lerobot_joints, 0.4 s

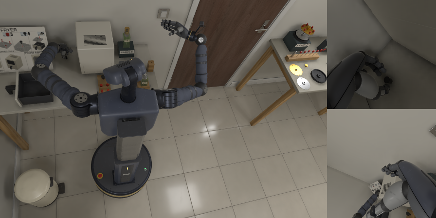R joints 38 56 3 98 126 -66 58, 502 -284 1352, -15 98 10, 98 16 -11, 96, tips 15 -12 123, 21 106 124, 4 106 125, -13 107 122, -28 104 102. L joints 79 44 -106 55 102 -29 -7, 700 365 885, 0 0 -100, -97 24 0, 27, tips 15 -27 124, 24 -69 126, 6 -68 125, -10 -41 66, -21 -39 59. Torso joints 751. Base. Camera -537 122 2351, 43 -25 -87, -18 -97 18
{"right_j1.pos": 37.7, "right_j2.pos": 56.0, "right_j3.pos": 3.2, "right_j4.pos": 97.6, "right_j5.pos": 125.5, "right_j6.pos": -65.5, "right_j7.pos": 58.1, "right_grip.pos": 100, "right_thumb_x.pos": 15.0, "right_thumb_y.pos": -12.1, "right_thumb_z.pos": 123.1, "right_index_x.pos": 21.1, "right_index_y.pos": 105.7, "right_index_z.pos": 124.2, "right_middle_x.pos": 4.0, "right_middle_y.pos": 106.3, "right_middle_z.pos": 125.3, "right_ring_x.pos": -12.5, "right_ring_y.pos": 106.7, "right_ring_z.pos": 121.6, "right_little_x.pos": -28.1, "right_little_y.pos": 104.4, "right_little_z.pos": 102.2, "left_j1.pos": 79.5, "left_j2.pos": 43.6, "left_j3.pos": -106.1, "left_j4.pos": 54.7, "left_j5.pos": 102.0, "left_j6.pos": -29.4, "left_j7.pos": -6.7, "left_grip.pos": 28, "left_thumb_x.pos": 15.3, "left_thumb_y.pos": -26.6, "left_thumb_z.pos": 124.3, "left_index_x.pos": 23.6, "left_index_y.pos": -69.0, "left_index_z.pos": 125.7, "left_middle_x.pos": 6.3, "left_middle_y.pos": -68.2, "left_middle_z.pos": 125.0, "left_ring_x.pos": -9.9, "left_ring_y.pos": -40.6, "left_ring_z.pos": 66.0, "left_little_x.pos": -21.2, "left_little_y.pos": -39.2, "left_little_z.pos": 59.4, "t1.pos": 751.4, "forward.pos": 0.0, "left.pos": 0.0, "turn_left.pos": 0.0}

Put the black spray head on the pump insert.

{"right_j1.pos": 37.7, "right_j2.pos": 56.0, "right_j3.pos": 3.2, "right_j4.pos": 97.7, "right_j5.pos": 125.5, "right_j6.pos": -65.5, "right_j7.pos": 58.1, "right_grip.pos": 100, "right_thumb_x.pos": 14.9, "right_thumb_y.pos": -12.0, "right_thumb_z.pos": 123.1, "right_index_x.pos": 21.1, "right_index_y.pos": 105.6, "right_index_z.pos": 124.3, "right_middle_x.pos": 3.9, "right_middle_y.pos": 106.3, "right_middle_z.pos": 125.3, "right_ring_x.pos": -12.6, "right_ring_y.pos": 106.7, "right_ring_z.pos": 121.6, "right_little_x.pos": -28.2, "right_little_y.pos": 104.3, "right_little_z.pos": 102.2, "left_j1.pos": 77.9, "left_j2.pos": 42.4, "left_j3.pos": -107.1, "left_j4.pos": 52.8, "left_j5.pos": 104.3, "left_j6.pos": -27.4, "left_j7.pos": -8.7, "left_grip.pos": 27, "left_thumb_x.pos": 15.2, "left_thumb_y.pos": -26.0, "left_thumb_z.pos": 124.7, "left_index_x.pos": 23.6, "left_index_y.pos": -67.4, "left_index_z.pos": 125.2, "left_middle_x.pos": 6.4, "left_middle_y.pos": -68.0, "left_middle_z.pos": 125.0, "left_ring_x.pos": -10.0, "left_ring_y.pos": -40.6, "left_ring_z.pos": 65.8, "left_little_x.pos": -21.5, "left_little_y.pos": -39.2, "left_little_z.pos": 59.9, "t1.pos": 751.5, "forward.pos": -0.1, "left.pos": 0.0, "turn_left.pos": 0.0}
